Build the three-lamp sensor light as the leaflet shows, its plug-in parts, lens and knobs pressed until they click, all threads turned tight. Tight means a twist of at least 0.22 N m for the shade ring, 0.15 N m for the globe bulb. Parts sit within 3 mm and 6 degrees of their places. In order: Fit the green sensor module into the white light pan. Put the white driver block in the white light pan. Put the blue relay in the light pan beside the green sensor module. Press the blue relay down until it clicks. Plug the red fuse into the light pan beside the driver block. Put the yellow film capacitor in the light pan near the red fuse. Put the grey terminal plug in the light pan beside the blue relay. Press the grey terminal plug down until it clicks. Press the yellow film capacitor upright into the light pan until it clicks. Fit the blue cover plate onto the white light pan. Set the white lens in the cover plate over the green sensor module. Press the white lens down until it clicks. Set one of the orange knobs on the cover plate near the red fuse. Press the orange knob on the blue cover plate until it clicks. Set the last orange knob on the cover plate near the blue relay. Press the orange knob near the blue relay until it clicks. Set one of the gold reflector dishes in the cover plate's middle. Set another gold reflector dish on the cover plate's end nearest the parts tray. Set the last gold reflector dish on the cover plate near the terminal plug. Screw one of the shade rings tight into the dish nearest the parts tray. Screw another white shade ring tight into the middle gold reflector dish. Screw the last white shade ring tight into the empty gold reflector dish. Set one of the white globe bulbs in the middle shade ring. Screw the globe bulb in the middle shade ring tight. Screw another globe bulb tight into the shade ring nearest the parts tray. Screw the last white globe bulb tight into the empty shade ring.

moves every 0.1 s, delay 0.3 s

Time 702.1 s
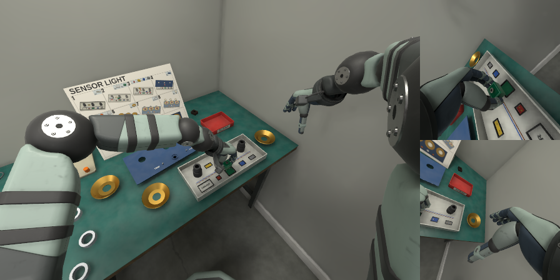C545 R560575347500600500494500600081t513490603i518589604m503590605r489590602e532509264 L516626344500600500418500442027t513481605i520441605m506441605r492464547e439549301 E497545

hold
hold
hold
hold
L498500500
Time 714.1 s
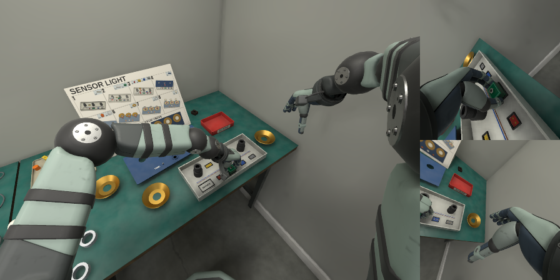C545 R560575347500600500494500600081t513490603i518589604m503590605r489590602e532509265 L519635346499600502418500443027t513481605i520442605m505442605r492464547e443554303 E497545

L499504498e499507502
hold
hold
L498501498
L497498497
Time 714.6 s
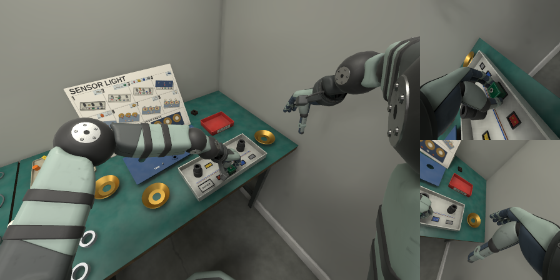C545 R560575347500600500494500600081t513490603i518589604m503590605r489590602e532509265 L518635345500600502418501443027t512481604i520441605m506441605r492464547e442554303 E497545

hold
L498501498t502483496m499510497
L498503498
L498505498
hold
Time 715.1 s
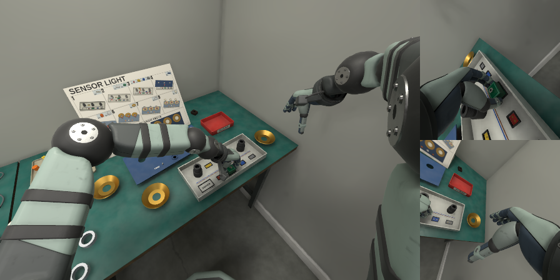C545 R560575347500600500494500600081t513490603i518589604m503590605r489590602e532509264 L518634345499600501418500443027t512480604i520441606m506440606r492464547e441554303 E497545

hold
L497501498t504483496
L497499498
L497500498
L497501498
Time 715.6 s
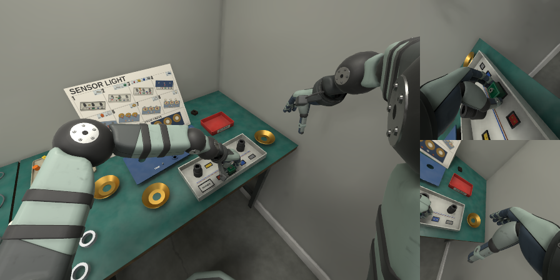C545 R560575347500600500494500600081t513490603i518589604m503590605r489590602e532509265 L518634345500600502418501443027t512480604i520441605m505440606r492464547e441555303 E497545

L497503498
L497505498
hold
hold
L497499498
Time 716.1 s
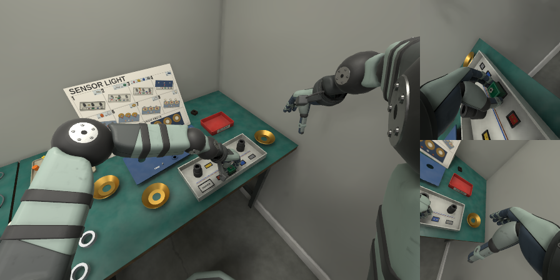C545 R560575347499600500494500600081t513490603i518589604m503590605r489590602e532509264 L518634345500600502418501443027t513480604i520441606m505440606r492464547e441554303 E497545

L497494498
L497493498
hold
hold
Lt500484496i498511497
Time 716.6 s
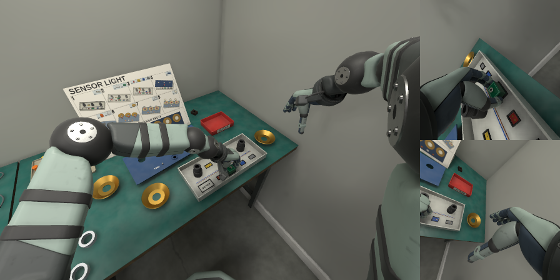C545 R560575347500600499494500600081t513490603i518589604m503590605r489590602e532509264 L517633344499600501417500444027t514480605i520440606m505441606r492464547e441554303 E497545

hold
hold
L502501501500502500500
L503503503500503500500
L502504502
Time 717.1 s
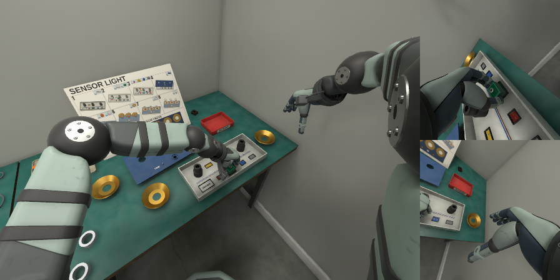C545 R560575347500600500494500600081t513490603i518589604m503590605r489590602e532509264 L517633344499600501418500443027t514481605i519441605m505441606r492464547e441553302 E497545

L501504500
L500503499
L500503499t500482495i500510498m500508497
L500505499
hold
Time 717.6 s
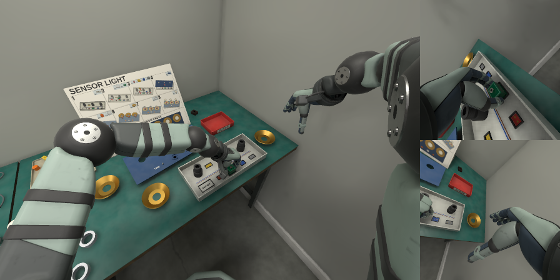C545 R560575347500600500494500600081t513490603i518589604m503590605r489590602e532509264 L518634346499600501416500446027t514481605i519441605m505442605r492464547e442554303 E497545

L499505499
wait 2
L500502499
L501499500
L501500500
L500502500
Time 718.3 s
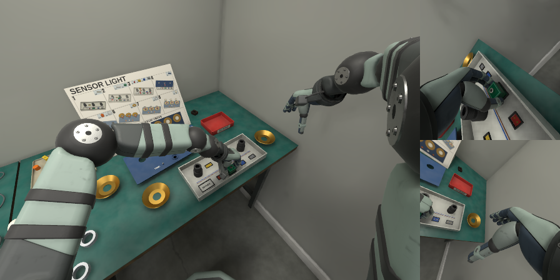C545 R560575347500600500494500600081t513490603i518589604m503590605r489590602e532509265 L519635346499600501416500446027t514482605i520442605m505442605r492464547e442555304 E497545

L500504499t499481495i499508498m500506498
L500505500
L500505500
hold
hold
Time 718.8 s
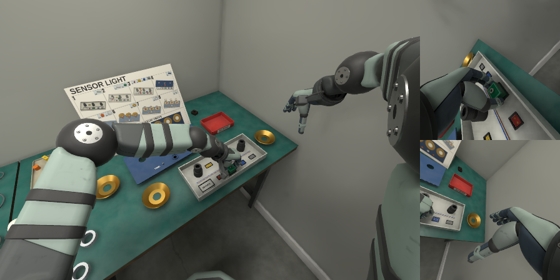C545 R560575347500600500494500600081t513490603i518589604m503590605r489590602e532509265 L519635346499600501416500446027t513482605i520443605m506443605r492464547e443555304 E497545

L501501499
L502499499
hold
L502502499
L502503499
L502505500
L501505500
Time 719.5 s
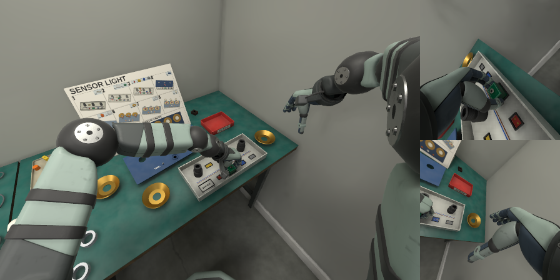C545 R560575347500600500494500600081t513490603i518589604m503590605r489590602e532509265 L519634346499600501416499445027t513483605i520443605m506443605r492464547e443554303 E497545

hold
hold
L498502499
L497499499
L498500499t502481495i499507498
L498502499
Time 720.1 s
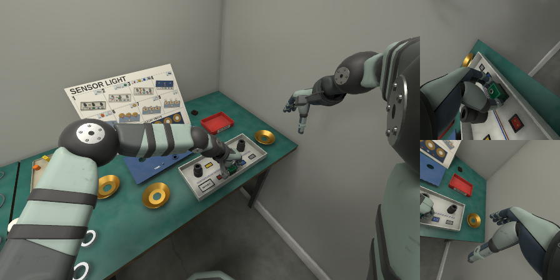C545 R560575348500600500494500600081t513490603i518589604m503590605r489590602e532509265 L520635346499600501416500446027t512483604i520443605m506443605r492464547e444555304 E497545

L498504499
L499505499
L499505499
hold
hold
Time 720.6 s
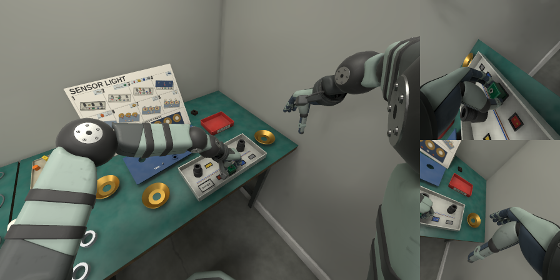C545 R560575347500600500494500600081t513490603i518589604m503590605r489590602e532509265 L519634346499600501416500446027t512482604i520442605m506442605r492464547e443554304 E497545

L499499499
L499494499
L499494499t503482495
hold
L499498498
hold
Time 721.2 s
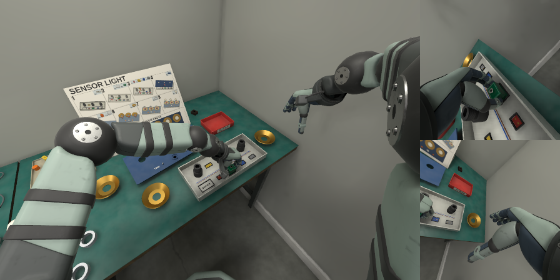C545 R560575347500600499494500600081t513490603i518589604m503590605r489590602e532509264 L519633346499600501416500446027t512481604i520442605m506442605r492464547e443554303 E497545

hold
L499501499500499500500
L499503499500497500500
L499503499
L499502499
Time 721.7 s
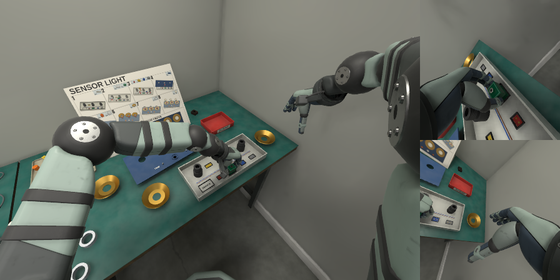C545 R560575347500600500494500600081t513490603i518589604m503590605r489590602e532509264 L519633346499600501416500446027t513481604i520442605m506442605r492464547e443553303 E497545

L499501499
hold
hold
hold
L499500499
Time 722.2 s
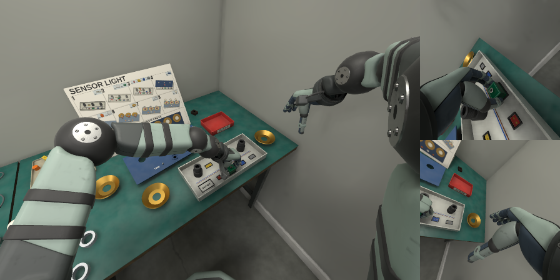C545 R560575347500600500494500600081t513490603i518589604m503590605r489590602e532509264 L519634345499600501418500443027t513481604i520442605m506442605r492464547e443554303 E497545

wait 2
Lt501486497i499507498m499506498
Lt500495499i500502499m500502499
Lt500501500i500499500m500499500
hold
Lt500501500i500499500m500499500
Lm500499500
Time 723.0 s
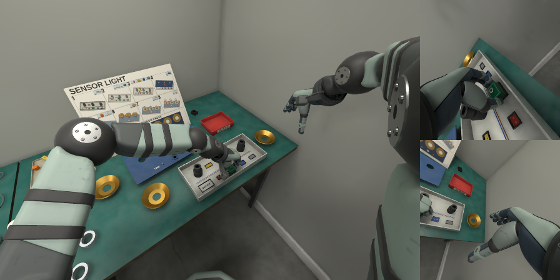C545 R560575347500600500494500600081t513490603i518589604m503590605r489590602e532509264 L518634345499600501418500443028t513482604i520441605m506441605r492464547e443554303 E497545

Lt500503500i500497500m500497500
Lt500506500i500495500m500494500r500501503
Lt500505500i500495500r500502505
Lt500502500r500502507
hold
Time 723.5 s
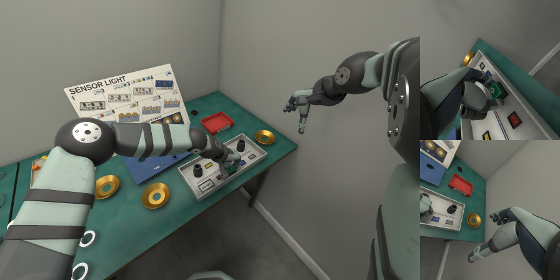C545 R560575347500600500494500600081t513490603i518589604m503590605r489590602e532509264 L518635345499600501418500443034t513484604i520438605m506438605r492464547e443554303 E497545

Lr500500504
hold
L499498499
hold
L500498499
hold
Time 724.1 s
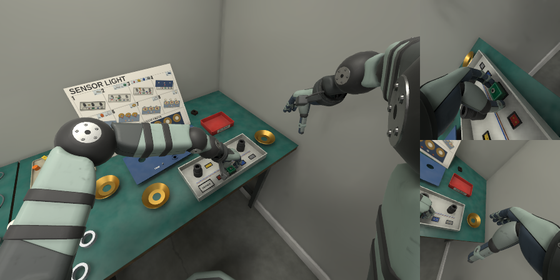C545 R560575347500600500494500600081t513490603i518589604m503590605r489590602e532509264 L518635345499600501418500443041t513488604i520434605m506434605r492466555e443554303 E497545

hold
hold
L498485498500499500500t500503500i500496500m500497500e496495498
L494471498500498500500t500507500i500493500m500493500e491487495
L478468497500497499500t500509500i500491500m500491500
L461475495500496499500
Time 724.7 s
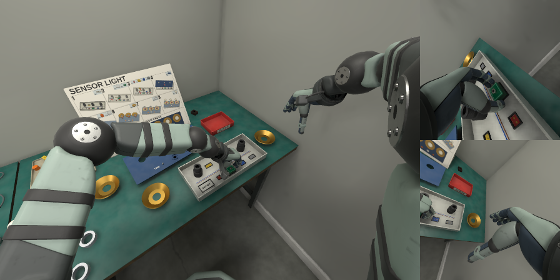C545 R560575347500600500494500600081t513490603i518589604m503590605r489590602e532509264 L518634345499600501418499443041t513488604i520434605m506434605r492466555e443553303 E497545

L449482495500495500500
L445487495500495500500
L445492495500495500500
L445496494500495500500e456500481
L446499494500496500500e458504480
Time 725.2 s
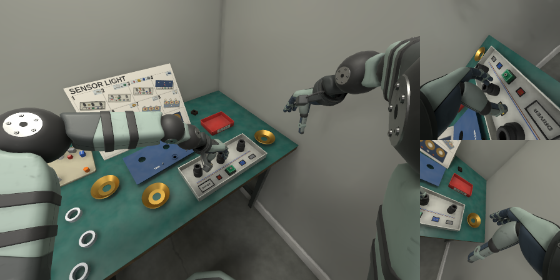C545 R560575347500600500494500600081t513490603i518589604m503590605r489590602e532509264 L502621344499600501422500438059t513496604i520425605m506424605r492466555e429545298 E497545

L444501495500496501500e459506477
L445502495499495501500
L446502494499495500500
L446502494500495500500
L446503494500495500500
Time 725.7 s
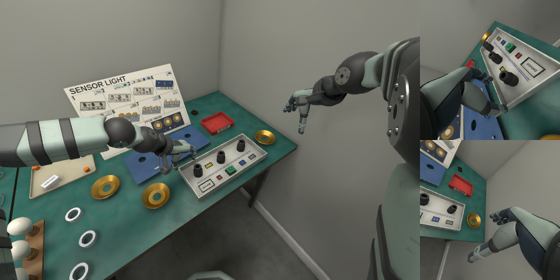C545 R560575347500600500494500600081t513490603i518589604m503590605r489590602e533508264 L472620342499600501427501431060t513497604i520425605m506424605r492466555e405545286 E497545

L446503495500495500500
L445503495500495501500
L446502495500495501500e477516472
L445503494500495500500e480517473
L446503494500496500500e484515475
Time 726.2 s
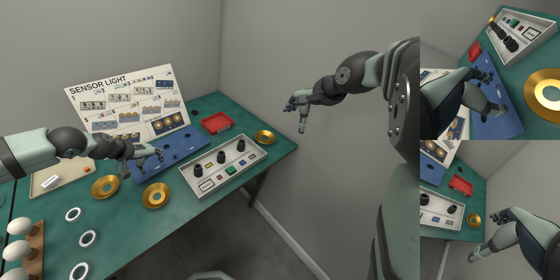C545 R560575347500600500494500600081t513490603i518589604m503590605r489590602e533509265 L444621339500600501434501425060t513497604i520425605m506424605r492466555e388549271 E497545

L446502495500495501500
L446502494500495501500
L447502494500495500500
L447503494500495500500
L445503494499495501500
